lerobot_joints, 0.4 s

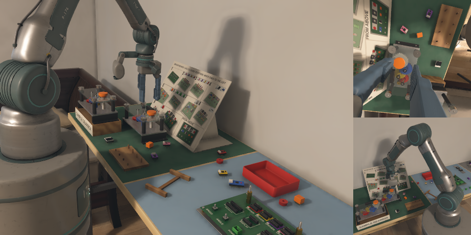R joints -54 28 108 1 44 -55, 330 417 969, -2 0 -100, -95 -31 2, 44. Torso joints 199. Base. Camera 326 -850 1363, 10 93 -35, 99 -9 5
{"j1.pos": -53.9, "j2.pos": 28.4, "j3.pos": 108.1, "j4.pos": 1.3, "j5.pos": 44.4, "j6.pos": -55.0, "grip.pos": 49, "t1.pos": 198.6, "forward.pos": 0.0, "left.pos": 0.0, "turn_left.pos": 0.0}

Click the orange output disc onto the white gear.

{"j1.pos": -54.3, "j2.pos": 22.5, "j3.pos": 111.4, "j4.pos": 0.0, "j5.pos": 46.3, "j6.pos": -53.5, "grip.pos": 49, "t1.pos": 198.6, "forward.pos": 0.0, "left.pos": 0.1, "turn_left.pos": 0.0}
